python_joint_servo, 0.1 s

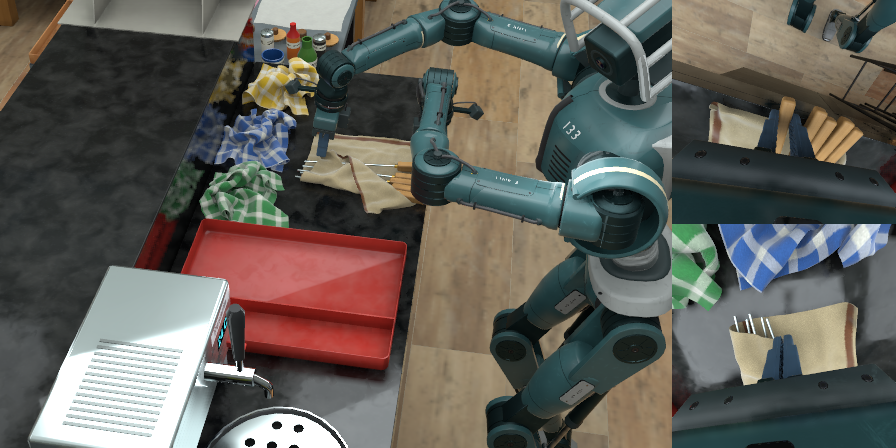R joints 96 21 -100 64 94 -80 -136, 605 -130 39, 13 0 -99, 0 -100 0, 2. L joints 89 -8 -91 83 88 -89 96, 371 -135 22, 2 0 -100, -8 100 0, 16. Torso joints 415. Base. Camera 341 1548 1359, 10 -73 -67, -99 -15 1
right.servo_j([1.674, 0.361, -1.749, 1.125, 1.633, -1.392, -2.380])
right.gripper.move(0.002)
left.servo_j([1.556, -0.141, -1.590, 1.452, 1.540, -1.553, 1.675])
left.gripper.move(0.016)
torso.move(0.415)
base.move(0.000, 0.000, 0.000)

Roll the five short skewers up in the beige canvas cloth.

right.gripper.move(0.000)
left.servo_j([1.571, -0.146, -1.604, 1.490, 1.562, -1.545, 1.724])
left.gripper.move(0.009)
